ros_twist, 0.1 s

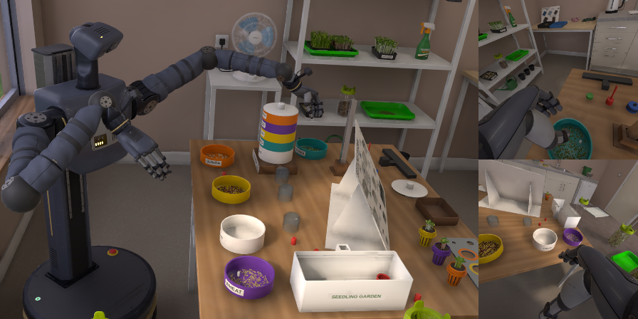R 440 -111 207, 0 34 -94, 100 0 0, 96, tips 15 -12 123, 21 106 124, 4 106 125, -13 107 122, -28 104 102. L 563 713 172, 48 -7 -87, -14 -99 0, 36, tips 15 -22 124, 21 -72 126, 4 -72 125, -12 -73 122, -28 -75 109. Base. Camera 1332 -1065 885, -47 76 -44, 82 56 8

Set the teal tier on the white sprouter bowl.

right_twist: {linear: {x: 0.000, y: 0.000, z: 0.000}, angular: {x: 0.00, y: 0.00, z: 0.00}}
right_gripper: {position: 0.096}
right_thumb: {thumb_x: 0.000, thumb_y: 0.000, thumb_z: 0.000}
right_index: {index_x: 0.000, index_y: 0.000, index_z: 0.000}
right_middle: {middle_x: 0.000, middle_y: 0.000, middle_z: 0.000}
right_ring: {ring_x: 0.000, ring_y: 0.000, ring_z: 0.000}
right_little: {little_x: 0.000, little_y: 0.000, little_z: 0.000}
left_twist: {linear: {x: 0.003, y: 0.116, z: -0.202}, angular: {x: -0.15, y: 0.30, z: 0.43}}
left_gripper: {position: 0.036}
left_thumb: {thumb_x: 0.000, thumb_y: 0.000, thumb_z: 0.000}
left_index: {index_x: 0.000, index_y: 0.000, index_z: 0.000}
left_middle: {middle_x: 0.000, middle_y: 0.000, middle_z: 0.000}
left_ring: {ring_x: 0.000, ring_y: 0.000, ring_z: 0.000}
left_little: {little_x: 0.000, little_y: 0.000, little_z: 0.000}
cmd_vel: {linear: {x: 0.000, y: 0.000}, angular: {z: 0.00}}
